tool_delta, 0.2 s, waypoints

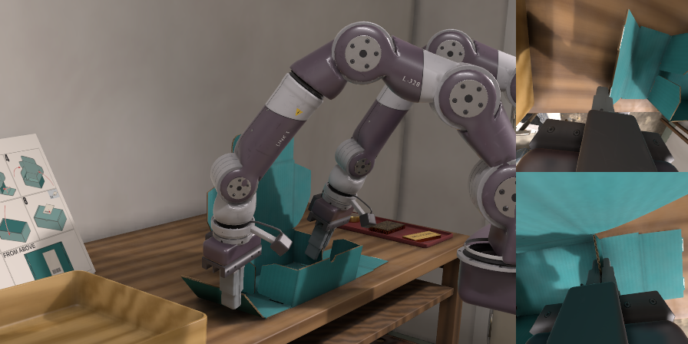R 143 464 1608, -29 94 21, 58 0 82, 6. L -22 453 1263, 1 97 25, 60 -21 77, 0. Base. Camera 503, 1 18 98, 100 -5 0

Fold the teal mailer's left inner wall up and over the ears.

R498498502500499498494 L503522487500499500500 B500500500
